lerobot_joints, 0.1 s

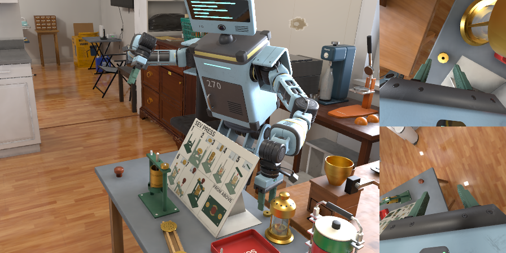R joints 105 53 -58 123 -109 102 93, 497 -248 344, 50 -1 -87, -44 -86 -25, 70. L joints 82 58 -64 57 -102 81 84, 528 566 50, -1 -1 -100, 100 -5 -1, 54. Torso joints 437. Base. Camera 1539 1134 765, -68 -64 -35, -69 72 2
{"right_j1.pos": 105.3, "right_j2.pos": 52.9, "right_j3.pos": -58.4, "right_j4.pos": 123.5, "right_j5.pos": -108.9, "right_j6.pos": 102.0, "right_j7.pos": 92.5, "right_grip.pos": 63, "left_j1.pos": 81.7, "left_j2.pos": 58.0, "left_j3.pos": -64.1, "left_j4.pos": 57.1, "left_j5.pos": -102.5, "left_j6.pos": 80.7, "left_j7.pos": 83.8, "left_grip.pos": 49, "t1.pos": 436.5, "forward.pos": 0.0, "left.pos": 0.0, "turn_left.pos": 0.0}

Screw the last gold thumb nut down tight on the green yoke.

{"right_j1.pos": 105.3, "right_j2.pos": 52.8, "right_j3.pos": -58.4, "right_j4.pos": 123.5, "right_j5.pos": -108.9, "right_j6.pos": 102.0, "right_j7.pos": 92.5, "right_grip.pos": 63, "left_j1.pos": 81.3, "left_j2.pos": 57.6, "left_j3.pos": -64.1, "left_j4.pos": 55.8, "left_j5.pos": -102.5, "left_j6.pos": 80.1, "left_j7.pos": 82.9, "left_grip.pos": 49, "t1.pos": 436.5, "forward.pos": 0.0, "left.pos": -0.2, "turn_left.pos": 0.0}
